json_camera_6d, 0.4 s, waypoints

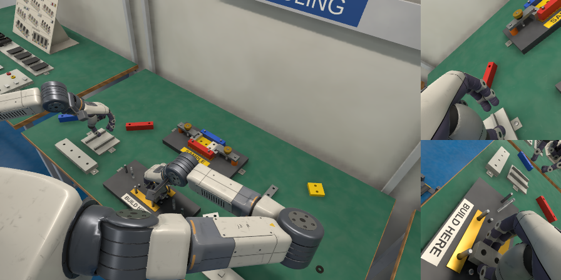R -172 172 932, -5 70 71, -77 -48 41, 23, tips 15 28 124, 24 66 125, 6 66 125, -10 42 56, -22 42 51. L -381 -35 1023, -4 71 70, -65 52 -55, 29, tips 15 -25 124, 24 -69 126, 7 -69 125, -10 -40 66, -22 -39 59. Base. Camera 832, 4 -71 -70
{"right": {"position": [-0.172, 0.172, 0.932], "rotation": [-0.631, 0.533, -0.564, -0.774, -0.478, 0.414], "gripper": 0.023, "thumb": [0.015, 0.028, 0.124], "index": [0.024, 0.066, 0.125], "middle": [0.006, 0.066, 0.125], "ring": [-0.010, 0.042, 0.056], "little": [-0.022, 0.042, 0.051]}, "left": {"position": [-0.381, -0.035, 1.023], "rotation": [0.759, 0.477, -0.442, -0.650, 0.520, -0.555], "gripper": 0.029, "thumb": [0.015, -0.025, 0.124], "index": [0.024, -0.069, 0.126], "middle": [0.007, -0.069, 0.125], "ring": [-0.010, -0.040, 0.066], "little": [-0.022, -0.039, 0.059]}, "base": [0.000, 0.000, 0.000]}

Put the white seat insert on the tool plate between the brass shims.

{"right": {"position": [-0.173, 0.177, 0.937], "rotation": [-0.631, 0.532, -0.564, -0.774, -0.478, 0.415], "gripper": 0.008, "thumb": [0.016, 0.041, 0.121], "index": [0.023, 0.058, 0.123], "middle": [0.006, 0.059, 0.123], "ring": [-0.011, 0.042, 0.056], "little": [-0.022, 0.042, 0.051]}, "left": {"position": [-0.381, -0.035, 1.023], "rotation": [0.759, 0.477, -0.442, -0.650, 0.520, -0.555], "gripper": 0.029, "thumb": [0.015, -0.025, 0.124], "index": [0.024, -0.069, 0.126], "middle": [0.007, -0.068, 0.125], "ring": [-0.010, -0.040, 0.066], "little": [-0.021, -0.039, 0.059]}, "base": [0.000, 0.000, 0.000]}
